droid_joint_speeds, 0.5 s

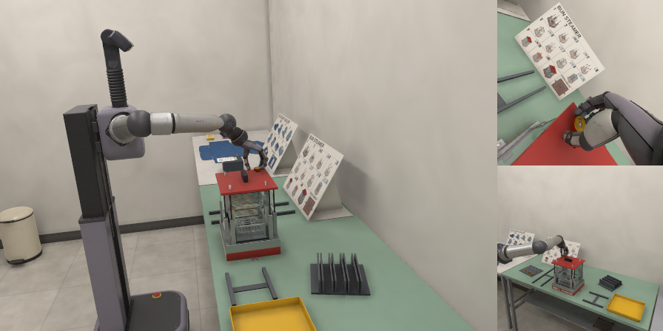R joints 132 69 43 93 -84 -45 13, 555 -328 1048, 0 0 -100, 99 13 0, 33, tips 13 17 104, 18 61 105, 5 65 106, -11 64 103. Torso joints 822. Base. Camera 338 -1777 1503, 13 95 -29, 99 -15 -6

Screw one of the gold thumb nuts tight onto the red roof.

[0.00, -0.02, -0.01, 0.00, 0.00, 0.01, 0.02, 0.61, 0.000, 0.000, 0.000, 0.000, 0.000, 0.000, 0.000, 0.000, 0.000, -0.001, 0.000, 0.000, 0.000, 0.000, 0.000, -0.005]
